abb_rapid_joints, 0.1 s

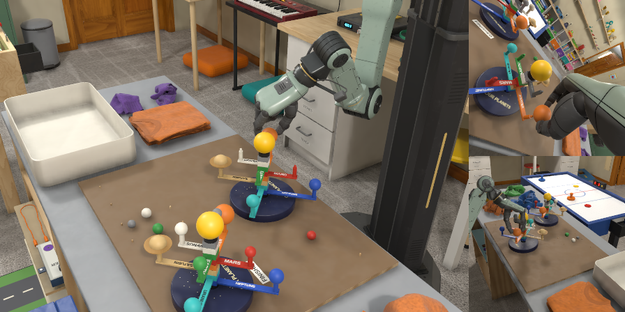R joints -46 2 136 -36 -108 5, 431 195 927, 9 -33 -94, 97 24 1, 21, tips 20 28 149, 20 83 150, 8 54 76, -14 51 68. Torso joints 609. Base. Camera 691 1274 1543, -13 -84 -53, -99 16 0
MoveAbsJ [-46.0,2.4,136.0,-35.7,-108.2,5.0], vmax, fine, tool0;
g_MoveTo 21.4;
Set_thumb [20.0,28.2,148.9];
Set_index [20.1,83.3,150.2];
Set_middle [8.2,54.0,76.0];
Set_ring [-13.5,51.4,67.7];
Set_torso [609.0];
Set_base [0.0,0.0,0.0];

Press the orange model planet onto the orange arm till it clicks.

MoveAbsJ [-46.6,2.5,135.9,-36.5,-109.0,5.4], vmax, fine, tool0;
g_MoveTo 6.0;
Set_thumb [21.0,37.1,147.4];
Set_index [21.2,75.0,148.7];
Set_middle [8.2,53.2,76.5];
Set_ring [-13.5,50.5,68.2];
Set_base [0.1,0.0,0.0];
